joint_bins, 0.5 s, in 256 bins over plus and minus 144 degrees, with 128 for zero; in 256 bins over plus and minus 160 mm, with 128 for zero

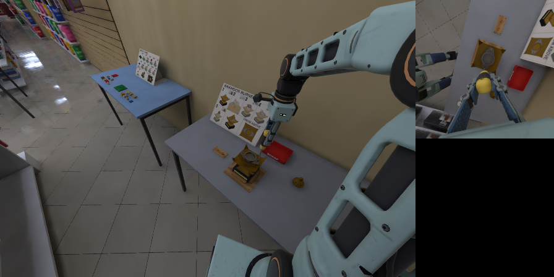R joints 3 16 15 101 -5 63 93, 480 70 316, 0 -1 -100, 99 17 -1, 31. Torso joints 413. Base. Camera -4 162 750, 66 23 -72, 34 -94 0

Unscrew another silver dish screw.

126 128 125 129 129 127 160 39 128 128 128 128
